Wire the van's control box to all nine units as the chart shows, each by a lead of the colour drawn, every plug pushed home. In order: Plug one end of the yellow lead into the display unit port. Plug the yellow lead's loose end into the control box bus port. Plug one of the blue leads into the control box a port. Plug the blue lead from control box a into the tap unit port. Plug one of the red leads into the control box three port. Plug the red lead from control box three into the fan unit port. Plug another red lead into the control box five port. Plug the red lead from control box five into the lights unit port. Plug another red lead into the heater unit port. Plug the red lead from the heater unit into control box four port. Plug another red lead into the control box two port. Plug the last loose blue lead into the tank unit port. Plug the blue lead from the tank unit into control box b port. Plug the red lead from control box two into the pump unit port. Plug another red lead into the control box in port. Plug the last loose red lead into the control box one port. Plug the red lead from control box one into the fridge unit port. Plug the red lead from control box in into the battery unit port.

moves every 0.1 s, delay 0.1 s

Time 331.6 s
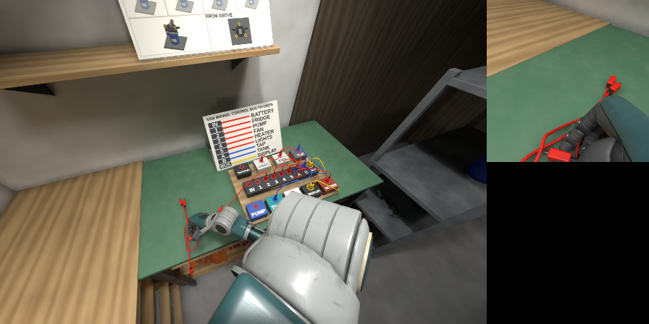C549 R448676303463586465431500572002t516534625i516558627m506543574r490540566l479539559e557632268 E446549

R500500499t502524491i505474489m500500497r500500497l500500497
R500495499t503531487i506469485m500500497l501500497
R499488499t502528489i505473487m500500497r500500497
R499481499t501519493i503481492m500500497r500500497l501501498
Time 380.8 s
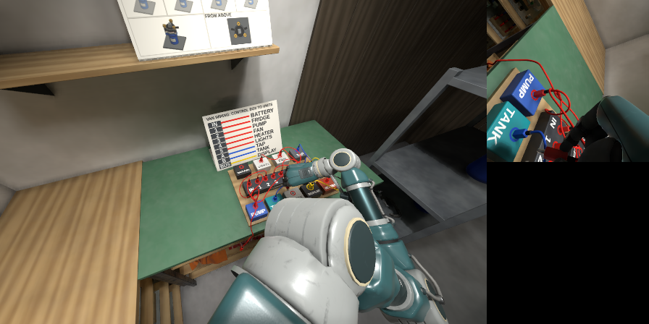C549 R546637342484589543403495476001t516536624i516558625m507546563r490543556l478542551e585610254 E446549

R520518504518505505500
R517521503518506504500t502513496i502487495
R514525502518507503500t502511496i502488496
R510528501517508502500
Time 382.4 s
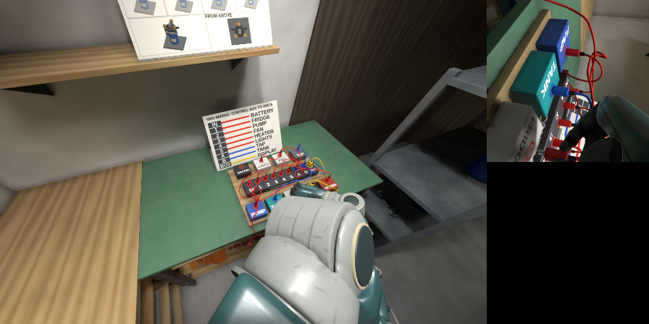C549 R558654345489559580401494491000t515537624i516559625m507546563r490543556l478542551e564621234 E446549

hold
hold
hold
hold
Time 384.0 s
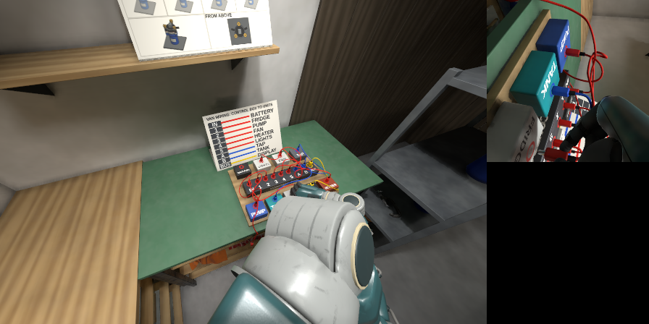C549 R558654345489559580401494491000t515537624i516559625m507546563r490543556l478542551e564621234 E446549

hold
R500503500501500502500
R501505501503500504500e501500502
R500505501e505497501
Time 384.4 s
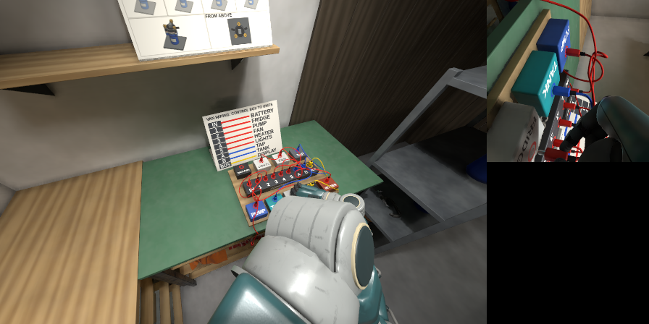C549 R558655345488558581401492491000t515537624i516559625m507546563r490543556l478542551e563621235 E446549

R499504500e507496500
R498504499e507496500
R499504500e507496501
R499503500e505498501
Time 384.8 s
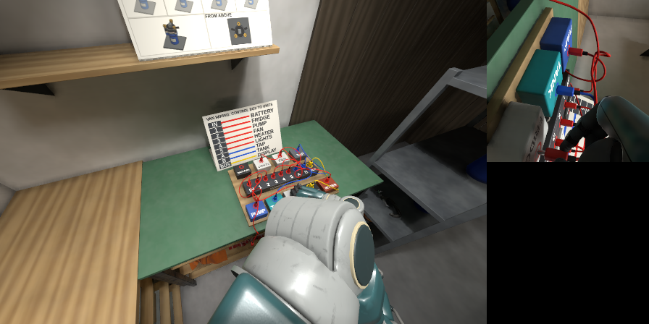C549 R558657345487556582401491491000t515537624i516559626m507546563r490543556l478542551e565620234 E446549

Re502499501
Rt503513495i502485494
Rt504516494i503482492
R499501500501500501500t504520493i504479491
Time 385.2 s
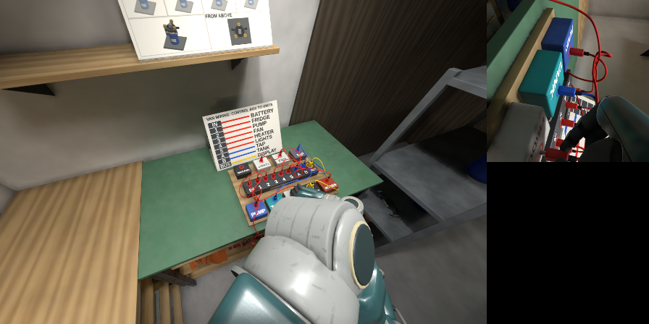C549 R558657345487556582401491491000t515537623i516558625m507546563r490543556l478542551e567619234 E446549

R501502498504500506500t504522491i504477490e499502501
R503503497507500511500t505524490i505476489e499501501
R502503498506500508500t505522490i503475488e502499501
R500503500e505497501
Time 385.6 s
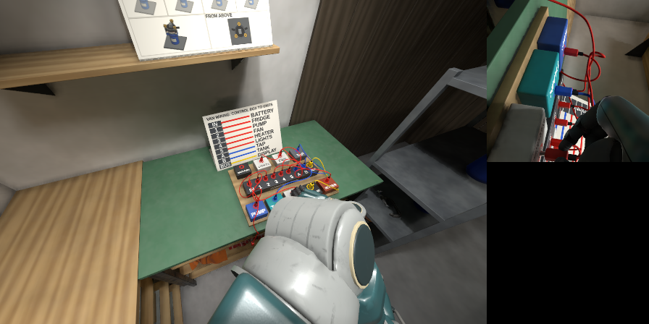C549 R559658345481549585402481490000t515538623i516558625m507546563r490543556l478542551e566619234 E446549

R499502500i505476489e507496501
R499503500e506496501
R499504501e506496501
R499504501e506496501
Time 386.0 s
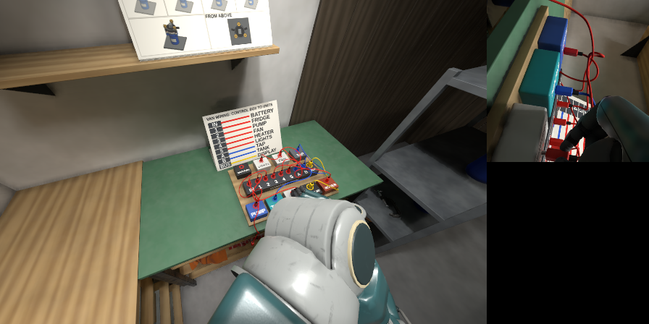C549 R559658345481547586403480489000t515538623i516559625m507546563r490543556l478542551e568618234 E446549

R499505500e504498501
R499505500
R499506500
R499507501t507521492
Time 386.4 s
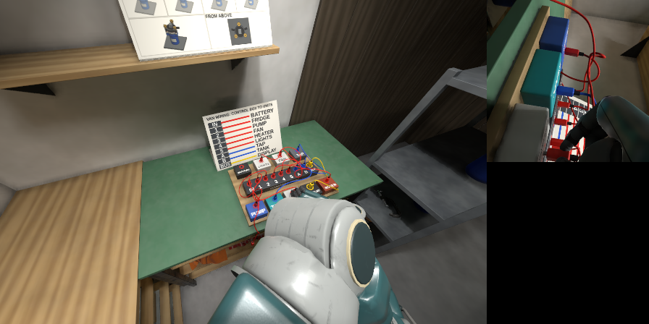C549 R559659345481547586403480489000t514538623i516559625m507546563r490543556l478542551e570616235 E446549

R499507501
R499507501
R499507500
R499506500
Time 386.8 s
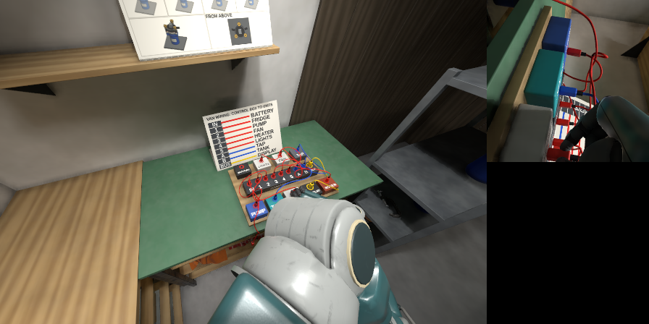C549 R559660345481547586403480489000t514539623i516559625m507546563r490543556l478542551e570617235 E446549

R499506500
hold
hold
R499502500t504510497i502487496
R499499500t501500500i500499500
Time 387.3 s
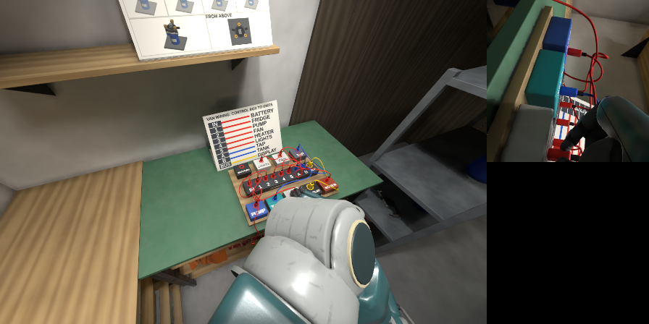C549 R559660345481547586403480489000t513539623i516559625m507546563r490543556l478542551e570617235 E446549

R499499500t500499500i500501500
R499499498t500498500i500501500
R500496491t500498500i500501500e505492493
R502493485t500497500i500502499e511483486
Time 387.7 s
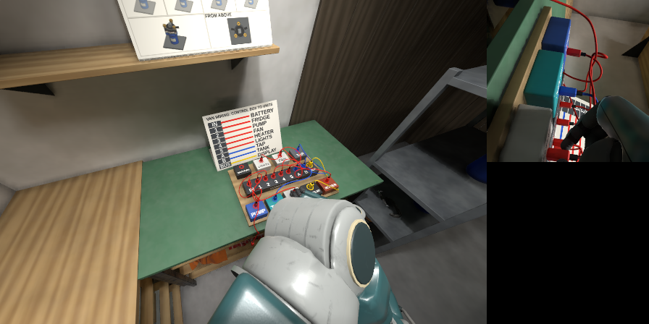C549 R559659344481548586403480489003t513537623i515562626m507546563r490543556l478542551e570616234 E446549

R502488483499500495500t501493500i500506499m500498503r500498504l501498502e516475483
R499485485498500489500t501492501i499504500m500499504r500499503l501497503e520469483
R498484487498499486500t502494501m499499507r500498507l500498505e523464485
R497482487497499487500m499500503r500500504l500499504e525459488
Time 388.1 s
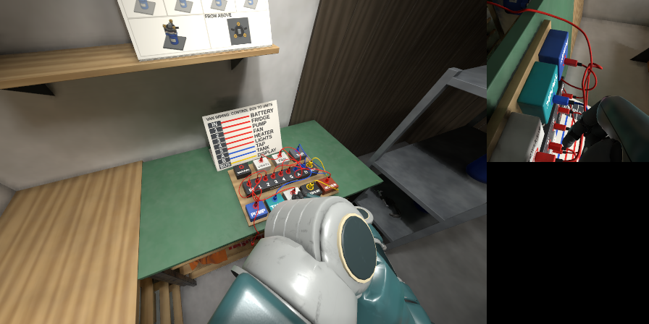C549 R560654337487551585401491490011t514530624i515567625m507544566r490542559l479539553e576606227 E446549

R490473484493501492500i500499500m500498505r500500504e520458486
R482466481489504497500t500499500m500499504r500500502l501500502e504473481
R478474482490504499500r500500502e492491482
R480486487492503499500l500500502e490501488
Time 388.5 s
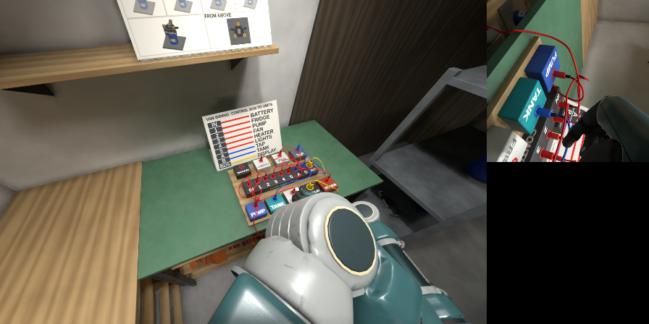C549 R555643330495562578400500493012t515528624i515567626m507542572r490541564l479539557e583590219 E446549

R488495493m500501502r500500502l500500502
Rr500499501
R499500500r500499501
Rr500499501
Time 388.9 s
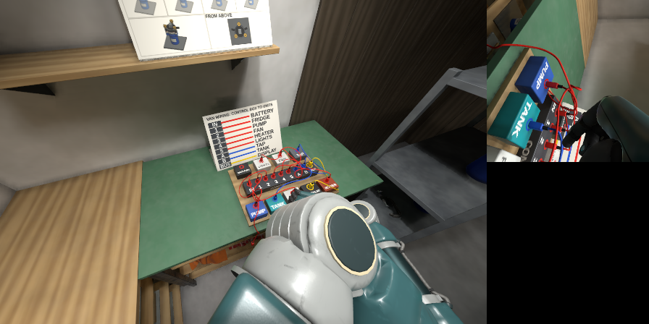C549 R552641327497566575400500495013t515527624i515567626m507543574r490541565l479539559e580590216 E446549

R498500500
R497500500 B500500499
R497500500 B500500498
R496500501500499500500 B500500497
R495500501 B500500495
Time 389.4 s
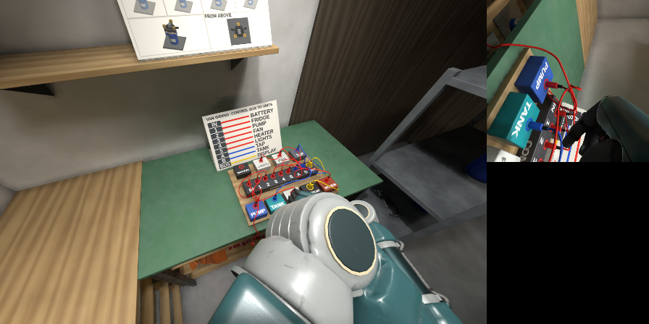C549 R551641327496566575400500495013t515527624i515567626m507543574r490540566l479539559e580590216 E446549

R494500502500499500500 B500500494
R493500502500498500500 B500500492
R492500502500498500500 B500500491
R492500502500498500500 B500500490
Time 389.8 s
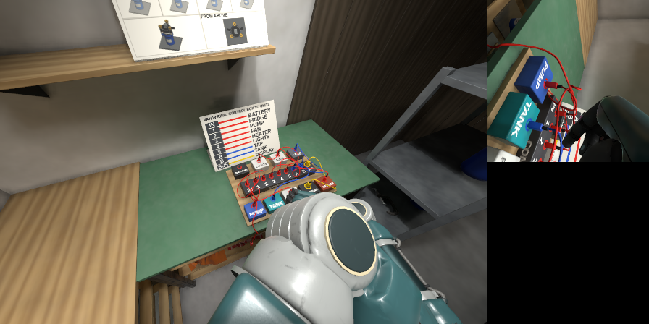C549 R549641328495566575400500493013t515527624i515567626m507543574r490540566l479539559e581591218 E446549

R491499503500498500500 B500500489
R490500503500498500500 B500500488
R489500503500497500500 B500500486
R488500504500497500500 B500500485
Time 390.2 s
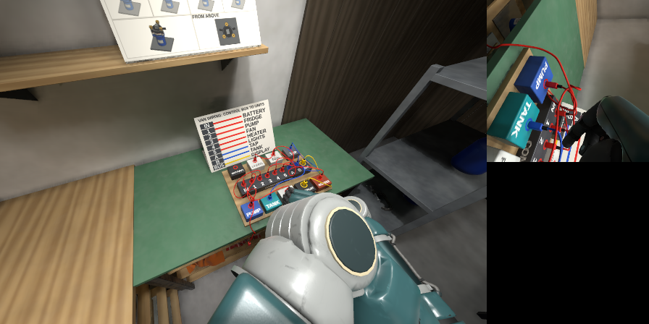C549 R546641329492566575401500490013t515527624i515567626m507543574r490540566l479539559e582592220 E446549

R487500504500497500500 B500500484
R487500503500496500500 B500500483
R486499503500496500500 B500500482
R485499504500497499500 B500500482
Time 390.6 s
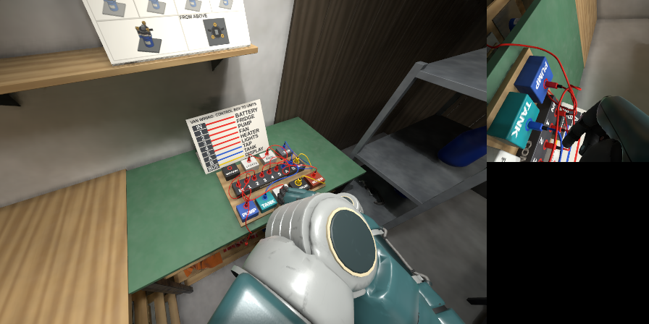C549 R541641331488566574401500485013t515527624i515567626m507543574r490540566l479539559e584593223 E446549

R484500504500496499500 B500500481
R484500503500496500500 B500500479
R484500503500496500500 B500500478
R483500503500495500500 B500500478
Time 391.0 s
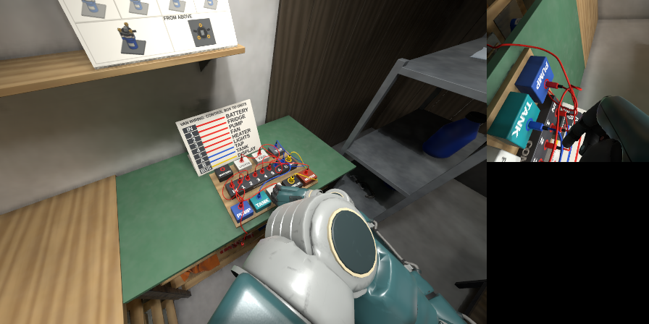C549 R535641333484566573402500479013t515527624i515567626m507543574r490540566l479539559e586595228 E446549

R482500503500495500500 B500501478
R481500503500496500500e506503516 B500501477
R481499503500496500500 B500500477
R481499502500495500500 B500500476
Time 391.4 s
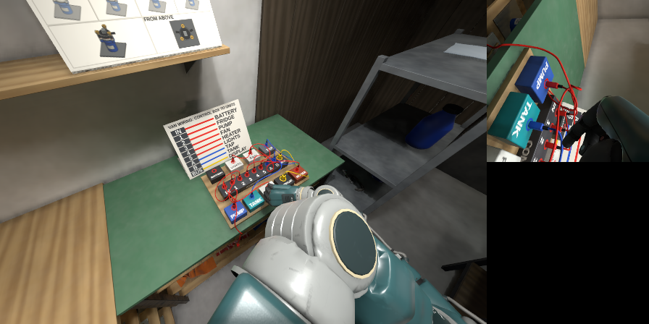C549 R527641334480566572404500472013t515527624i515567626m507543574r490540566l479539559e588597233 E446549

R481500503500495500500 B500500476
R481500502500495500500 B500500475
R480500501500495500500 B499500476
R480500501500495500500 B499500475
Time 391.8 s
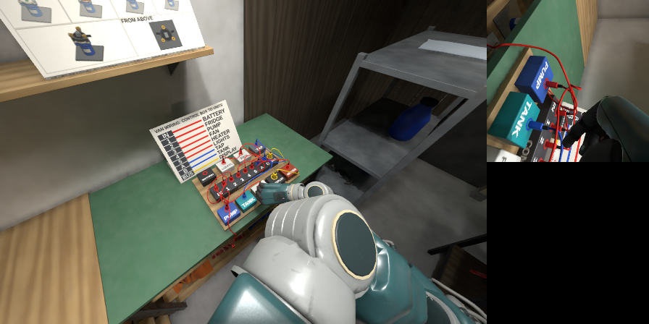C549 R519641335474566571406500466013t515527624i515567626m507543574r490540566l479539559e589599240 E446549

R481500500500495500500 B500500475
R481500500500495500500 B500500475
R480500500500495500500 B500500476
R480499500500495500500 B500500476
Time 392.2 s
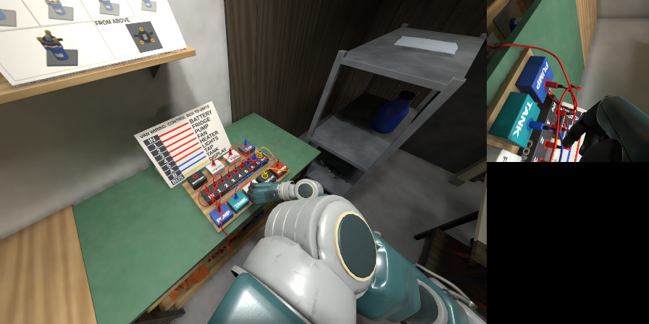C549 R511641335469566568409500459013t515527624i515566626m507543574r490540566l479539559e590602247 E446549

R481500500500495500500 B500500476
R481500499500495500500 B500500476
R482500499500496500500 B500500477
R482500498500496500500 B500500478
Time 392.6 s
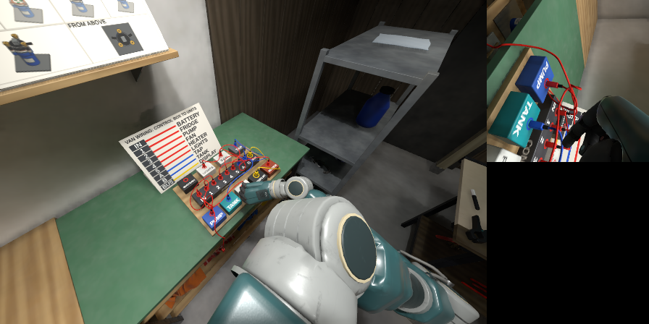C549 R503641335464566566412500452013t515527624i515566626m507543574r490540566l479539559e589604253 E446549

R482499498500495500500 B500501478
R483500498500496499500 B500501478
R484500498500496500500 B500500479
R485500497500496500500 B500500480
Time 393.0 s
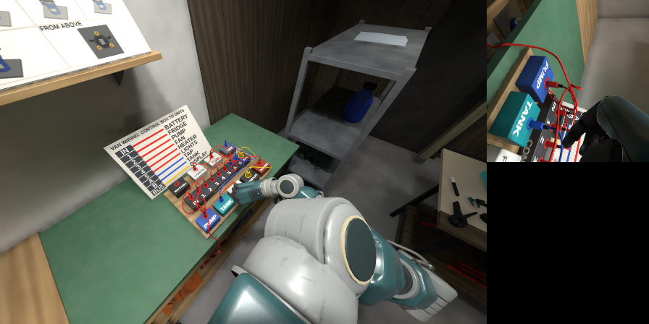C549 R495641335460566564416500446013t515527624i515566626m507543574r490540566l479539559e588607260 E446549

R485500498500496500500 B500500481
R485500497500496500500 B500500482
R486500497500497500500 B500500483
R487500497500497500500 B500500484
